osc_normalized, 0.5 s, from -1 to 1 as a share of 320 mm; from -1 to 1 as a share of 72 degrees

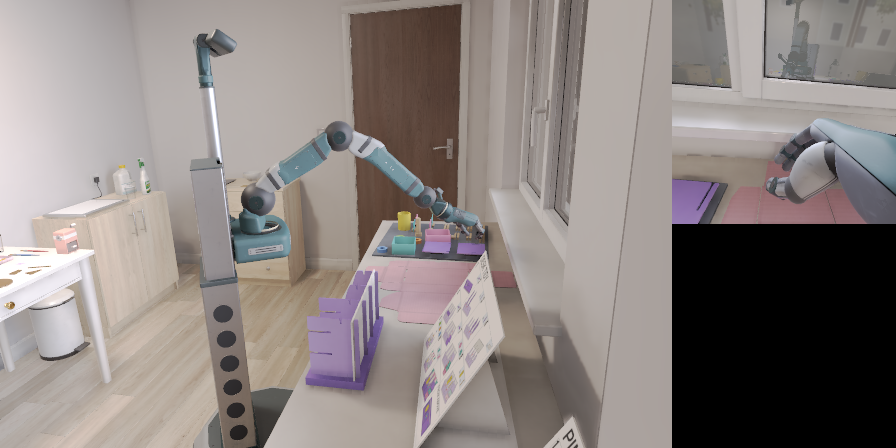R 787 -142 153, 48 34 -81, 64 -77 6, 21, tips 15 29 125, 21 65 126, 5 65 125. Base. Camera -84 -1543 669, 25 93 -28, 96 -27 -5

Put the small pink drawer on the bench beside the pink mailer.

[0.097, 0.332, -0.057, -0.002, 0.002, 0.116, 0.58, 0.000, 0.000, 0.000, 0.000, 0.000, 0.000, 0.000, 0.000, 0.000, 0.000, 0.000, 0.000]
